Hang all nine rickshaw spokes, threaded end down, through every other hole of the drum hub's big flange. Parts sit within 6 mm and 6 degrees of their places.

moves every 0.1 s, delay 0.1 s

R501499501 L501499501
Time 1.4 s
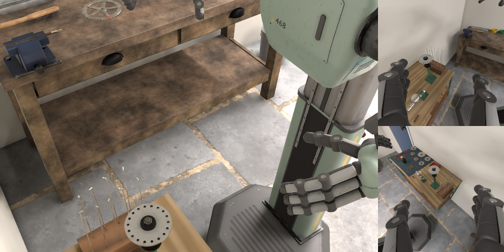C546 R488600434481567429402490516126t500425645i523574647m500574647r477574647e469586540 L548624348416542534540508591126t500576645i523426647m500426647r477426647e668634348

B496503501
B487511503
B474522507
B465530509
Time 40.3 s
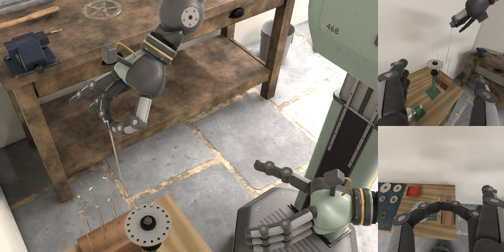C546 R466622369445568451434500575000t500490629i523586642m500504631r477581643e502558478 L531643342404521518519500598126t500576645i523426647m500426647r477426647e666591318

R511462463500500501500i500496502
R511475463
R510485465499500501500
R507494474i500497502
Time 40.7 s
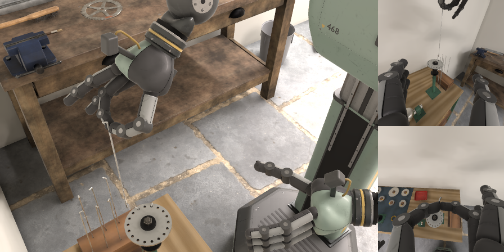C546 R470608352445568452434499575000t500490629i523583643m500504631r477578645e510553464 L531643341404521518518500598126t500576645i523426647m500426647r477426647e666591318

R504499483
R502501492
R501502498i500499500
R501502502i500501499
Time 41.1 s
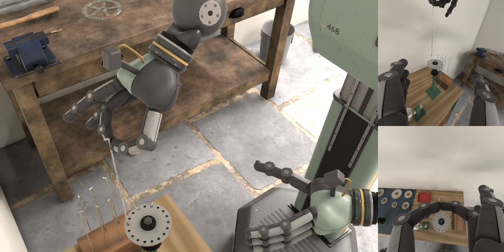C546 R472608345444567451434499575000t500490629i523581645m500504631r477578645e515555455 L531643341404521518519500598126t500576645i523426647m500426647r477426647e666590318

R501503502
R501502502i500499500
R501501502
R500500502
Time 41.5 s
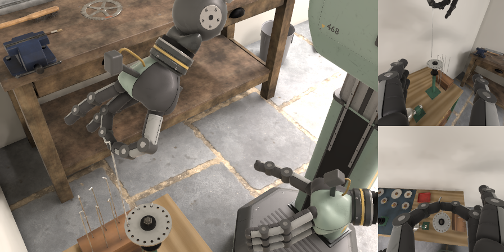C546 R472609345444567451434499575000t500490629i523580644m500504631r477578645e514555455 L531643341404521518519500598126t500576645i523426647m500426647r477426647e666591318

Ri500498501
hold
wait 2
R501500502
R500504502
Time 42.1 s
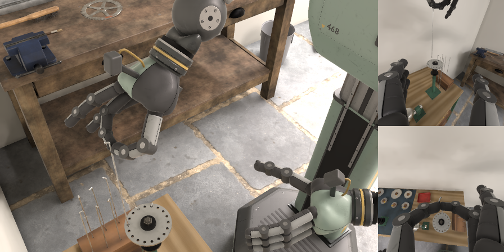C546 R472610345444567451434499575000t500490629i523578645m500504631r477578645e514555455 L531643341404521518519500598126t500576645i523426647m500426647r477426647e666591318

R500507502
R500510502
R500511502
R501509502
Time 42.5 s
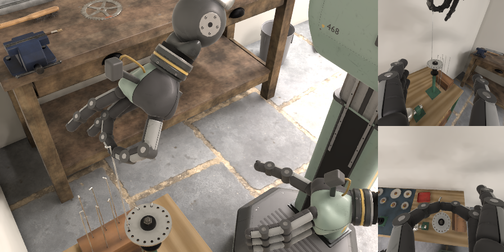C546 R471613345444567451434499575000t500490629i523578645m500504631r477578645e513557455 L531643341404521518519500598126t500576645i523426647m500426647r477426647e666591318

R501505502
hold
hold
hold
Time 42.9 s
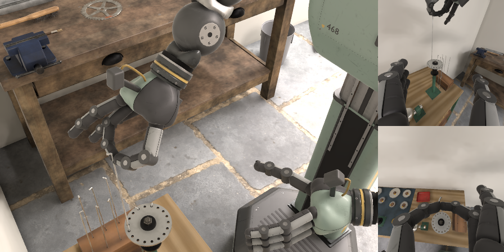C546 R472616345444567451433499575000t500490629i523578645m500504631r477578645e513558455 L531643341404521518519500598126t500576645i523426647m500426647r477426647e666591318

hold
R500502502
R500508502
R500522502
R500535502
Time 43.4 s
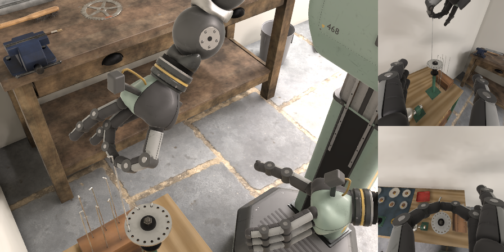C546 R472618345444567451433499575000t500490629i523578645m500504631r477578645e512559454 L531643341404521518519500598126t500576645i523426647m500426647r477426647e666591318

R501547502
R501552502e492523492
R501554502
R501552502
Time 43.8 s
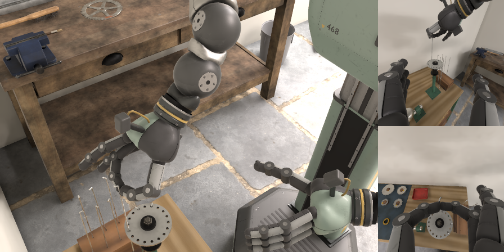C546 R471639345444567451433499575000t500490629i523578645m500504631r477578645e509567452 L531644341404521518519500598126t500576645i523426647m500426647r477426647e666591318

R501548502
R501541503
R501526502
R501514502
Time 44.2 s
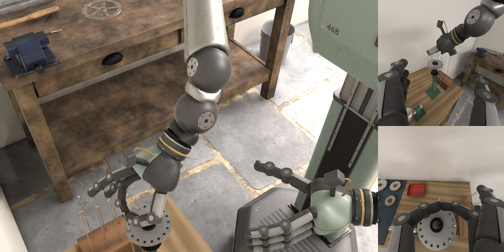C546 R472659345444567451433499575000t500490629i523578645m500504631r477578645e506577449 L531643341404521518519500598126t500576645i523426647m500426647r477426647e666591318

hold
R501500502
hold
hold
